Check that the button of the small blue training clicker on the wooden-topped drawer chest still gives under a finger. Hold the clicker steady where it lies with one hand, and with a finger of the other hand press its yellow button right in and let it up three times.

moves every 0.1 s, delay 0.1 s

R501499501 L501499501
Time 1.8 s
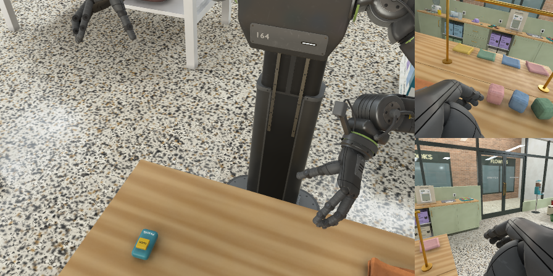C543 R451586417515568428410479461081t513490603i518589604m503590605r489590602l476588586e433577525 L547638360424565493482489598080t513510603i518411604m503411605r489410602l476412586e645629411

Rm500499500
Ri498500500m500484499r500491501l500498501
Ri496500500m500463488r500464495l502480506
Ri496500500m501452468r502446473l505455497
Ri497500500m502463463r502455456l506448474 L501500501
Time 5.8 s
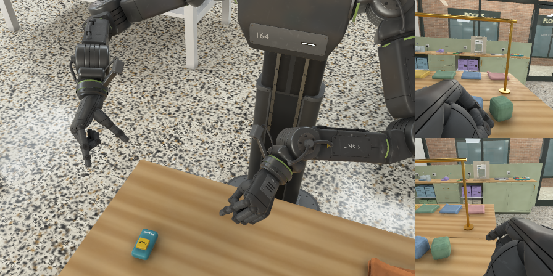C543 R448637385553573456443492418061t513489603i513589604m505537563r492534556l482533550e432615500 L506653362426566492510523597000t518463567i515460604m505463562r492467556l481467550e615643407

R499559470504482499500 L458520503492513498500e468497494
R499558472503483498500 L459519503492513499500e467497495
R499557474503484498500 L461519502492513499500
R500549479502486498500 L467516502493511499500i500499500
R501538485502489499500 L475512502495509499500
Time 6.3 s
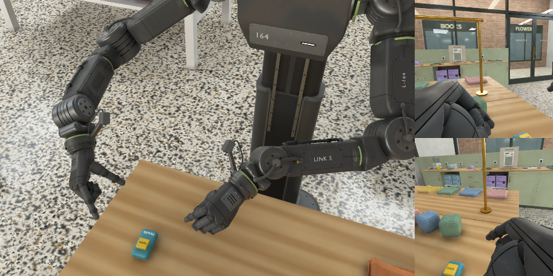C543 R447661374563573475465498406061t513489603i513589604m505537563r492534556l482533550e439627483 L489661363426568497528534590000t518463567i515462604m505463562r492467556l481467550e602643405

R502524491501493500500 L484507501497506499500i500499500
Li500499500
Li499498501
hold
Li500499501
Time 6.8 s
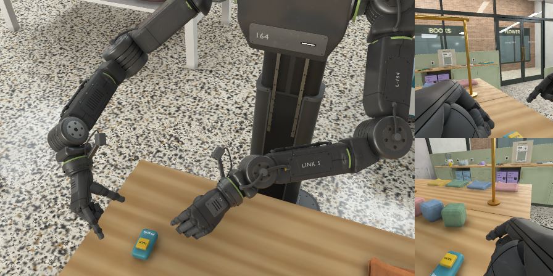C543 R447669371566573481473500404061t513489603i513589604m505537563r492534556l482533550e444631473 L483664363427568500534537586000t518463567i515462604m505463562r492467556l481467550e596641405

R501499500 Li500499500
Li500499500
hold
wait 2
R502498502 L502499502
R503498502
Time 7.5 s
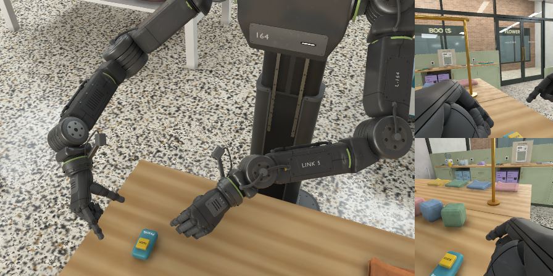C543 R447669371565573481473499404061t513489603i513589604m505537563r492534556l482533550e444631473 L483664363427568500534537587000t518463567i515460604m505463562r492467556l481467550e595641405

hold
L502499501
hold
hold
R507502498 L498500500
R514507494 L493502500
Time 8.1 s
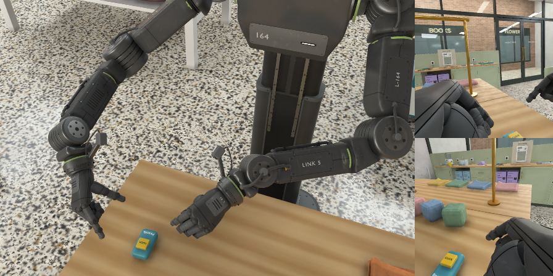C543 R447669371565573481473500404061t513489603i513589604m505537563r492534556l482533550e444631474 L483664363427568500534536587000t518463567i515460604m505463562r492467556l481467550e596641405

R524515489 L486504500
R531522486501499500500 L482506500
R534527486 L479508499
R533529488t500503501i500498501 L478509499
R527526492t500505501i500496501 L478511499
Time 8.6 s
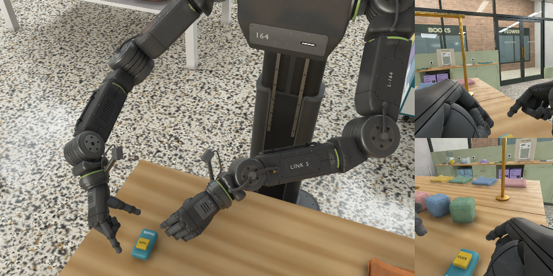C543 R457677366566573482474500404061t513489603i513589604m505537563r492534556l482533550e449634470 L476666363427568500534537586000t518463567i515460604m505463562r492467556l481467550e589641406

R520520495 L478513500
R512512498t500505501i500495501 L480515500
Rt500506500i500497500 L482516500
Ri500502499 L487516500
R502500501t499502500i499503499 L491516500e481497507
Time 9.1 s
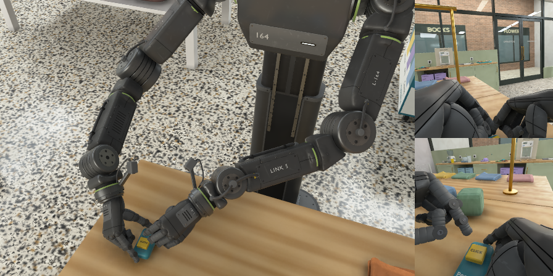C543 R463683364566573482474500404050t513496604i513580607m505537563r492534556l482533550e453638467 L468672362427568500534537586000t518463567i515460604m505463562r492467556l481467550e578641410

Rt499506502i499497501m500500498r500500499l500500499 L496513500e487497505
Rt500512502i499490501m500500497r500500497l500500498 L499509500e491497502
Rt501514502i500489502 L501505501e495498501
Rt500513501i500490501m500500497l501500498 Le497499501
Ri500490501m500500497r500500498l501500498
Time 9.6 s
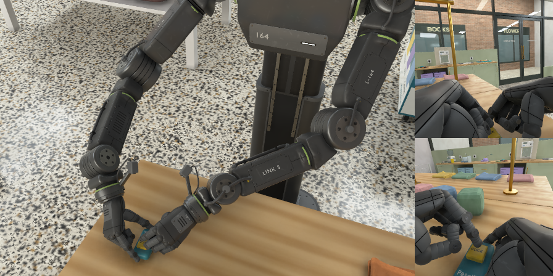C543 R463684364566573482474500404047t513499605i513579607m505537560r492534553l482533548e453638467 L466677362427568500534537587000t518463567i515460604m505463562r492467556l481467550e573640412

Rr500500498
Rm500500497r500500498l500500498
hold
Rm500500498r500500498l500500498 L501502500
Rm500500498r500500498 L502506500
L502510500e494500503
Rm500500498r500501498l500501498 L502511500e493500504
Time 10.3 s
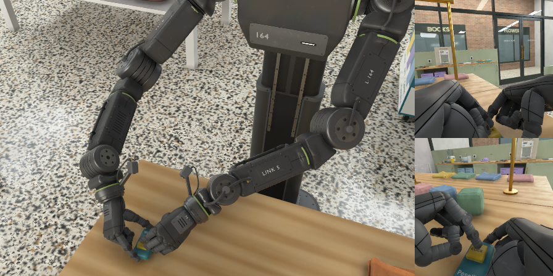C543 R463684364566573482474500404046t513499605i513578607m505537555r492533550l482533545e453638467 L466678362427568500534537587000t518463567i515460604m505463562r492467556l481467550e572641413

L502509500e493499503
Li499497501e495499503
hold
Rm500501499r499501499l500501500 L501505500
hold
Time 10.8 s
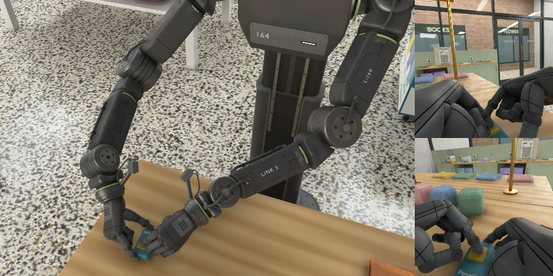C543 R464683364566573482474500404046t513500605i513579606m505537553r492534548l482534543e454638466 L466680362426568500534537586000t518463567i515459605m505463562r492467556l481467550e571641414

hold
L501500499
R501500500 L501495499e503496492
L501491499i499499500e505494490
L501490500e505493489
L502496501i500499500e501495495
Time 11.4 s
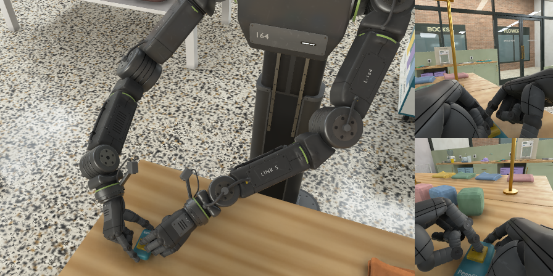C543 R463684364566573482474500404046t513500605i513579607m505538552r491535547l482535543e454638466 L466679362427568500534537587000t518463567i514458605m505463562r492467556l481467550e572640412

L502504501i500502500e496498501
L502509501i500501500e493500505
L501510501e493501506
L501507501i500502499e494501504
L501503501i500501500e496500502
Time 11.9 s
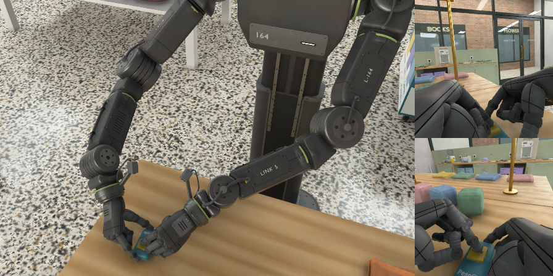C543 R463684364566573482474500404046t513500605i513579607m505538552r491535547l482535543e453638467 L466680362427568500534537587000t518463567i514459605m505463562r492467556l481467550e572639412

L501499501500500500500i500499500e500497497
L501494501e503494493
Ri501488502r500501500 L501491501i500501500e504492490
L501490501i500501500e504492491
L502496501e500495496
